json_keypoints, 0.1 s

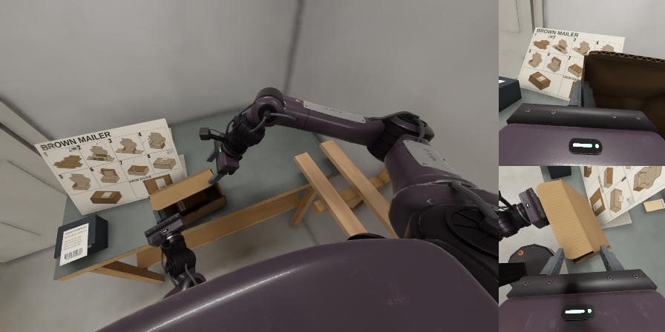R 487 -31 235, 19 54 -82, 98 -18 11, 70. L 479 176 136, 97 23 6, 23 -97 5, 2. Base. Head -20 54. Camera 123 -27 736, 55 -20 -81, -34 -94 0
{"right": {"points": [464.5, -95.9, 333.3, 443.2, -22.9, 230.2, 530.9, -38.7, 239.8]}, "left": {"points": [362.0, 148.3, 128.1, 481.1, 165.3, 136.4, 476.0, 186.9, 135.3]}, "base": [0.0, 0.0, 0.000], "head": [-0.351, 0.948]}

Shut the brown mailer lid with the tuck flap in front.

{"right": {"points": [481.4, -29.3, 354.9, 443.1, 18.6, 242.5, 532.5, 19.8, 248.2]}, "left": {"points": [362.2, 148.7, 127.6, 481.0, 166.8, 136.0, 476.4, 186.2, 134.9]}}
